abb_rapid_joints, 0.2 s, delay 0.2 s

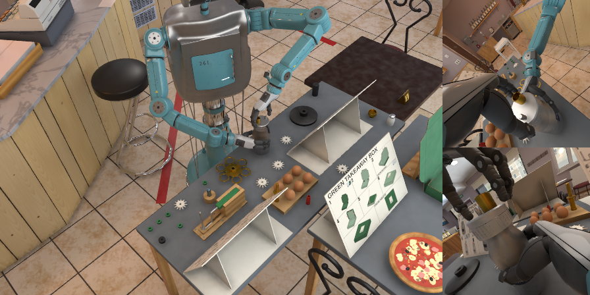R joints 43 12 -70 68 124 -24 -10, 433 134 86, -40 85 -34, 90 43 0, 72, tips 15 4 125, 21 91 126, 4 91 125. L joints 115 47 -128 116 92 -28 4, 436 136 204, 1 1 -100, -48 88 0, 79, tips 15 0 124, 21 -94 126, 4 -94 125. Torso joints 401. Base. Camera 1722 -273 1486, -67 11 -73, 24 97 -7
T_ROB_R: MoveAbsJ [43.1,12.5,-70.4,67.6,123.9,-23.6,-10.5], vmax, fine, tool0;
T_ROB_R: g_MoveTo 72.4;
T_ROB_R: Set_thumb [14.8,3.6,124.7];
T_ROB_R: Set_index [20.7,90.7,125.6];
T_ROB_R: Set_middle [4.0,91.3,125.2];
T_ROB_L: MoveAbsJ [115.4,46.7,-127.8,115.5,91.6,-27.7,3.9], vmax, fine, tool0;
T_ROB_L: g_MoveTo 79.1;
T_ROB_L: Set_thumb [15.0,0.1,124.3];
T_ROB_L: Set_index [21.4,-94.2,125.5];
T_ROB_L: Set_middle [4.5,-93.8,125.3];
Set_torso [400.8];
Set_base [0.0,0.0,0.0];

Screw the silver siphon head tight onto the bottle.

T_ROB_R: MoveAbsJ [43.2,12.6,-70.5,68.1,123.6,-23.4,-9.9], vmax, fine, tool0;
T_ROB_R: g_MoveTo 57.8;
T_ROB_R: Set_thumb [16.9,36.9,121.6];
T_ROB_R: Set_index [20.1,68.1,124.6];
T_ROB_R: Set_middle [4.2,78.8,124.1];
T_ROB_L: MoveAbsJ [105.7,49.1,-114.7,124.9,55.4,-48.3,57.9], vmax, fine, tool0;
T_ROB_L: Set_thumb [15.2,0.1,124.4];
T_ROB_L: Set_index [21.4,-94.6,125.5];
T_ROB_L: Set_middle [4.5,-94.3,125.3];
Set_torso [399.4];
Set_base [0.2,-0.2,0.0];
